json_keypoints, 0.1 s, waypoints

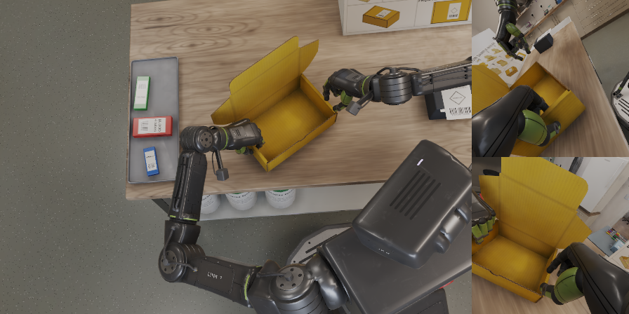R 430 -116 993, 2 27 -96, 99 13 6, 11, tips 15 29 125, 15 64 126, 7 44 75, -10 40 66, -22 39 60. L 449 113 909, -2 -14 -99, 9 99 -14, 0, tips 19 -36 123, 16 -55 123, 7 -46 62, -10 -43 56, -22 -42 51. Base. Camera 9 262 2179, 33 -7 -94, -47 -88 -10
{"right": {"points": [427.1, -148.2, 1108.2, 414.7, -118.0, 991.8, 444.9, -113.9, 993.6], "thumb": [15.2, 28.7, 124.8], "index": [15.1, 64.4, 125.7], "middle": [6.6, 44.0, 74.6], "ring": [-10.0, 40.4, 66.2], "little": [-21.5, 39.0, 59.9]}, "left": {"points": [450.8, 130.3, 1027.3, 449.7, 123.2, 907.1, 447.9, 103.5, 910.0], "thumb": [19.1, -35.6, 123.0], "index": [16.5, -54.6, 123.4], "middle": [6.9, -45.5, 61.9], "ring": [-10.0, -43.0, 56.3], "little": [-21.6, -41.7, 51.2]}, "base": [0.0, 0.0, 0.000]}

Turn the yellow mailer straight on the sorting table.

{"right": {"points": [408.6, -85.9, 1094.1, 400.2, -80.5, 973.5, 430.0, -76.1, 975.5], "thumb": [15.4, 29.4, 124.0], "index": [15.3, 64.5, 125.6], "middle": [6.5, 43.1, 73.7], "ring": [-10.1, 40.7, 65.4], "little": [-21.1, 38.4, 59.5]}, "left": {"points": [450.6, 131.7, 1025.2, 450.1, 123.8, 905.1, 448.5, 104.1, 908.1], "thumb": [17.4, -50.3, 117.7], "index": [18.7, -41.7, 117.8], "middle": [6.9, -45.2, 63.2], "ring": [-10.1, -43.2, 56.8], "little": [-21.2, -41.7, 51.5]}, "base": [0.0, -0.1, -0.001]}
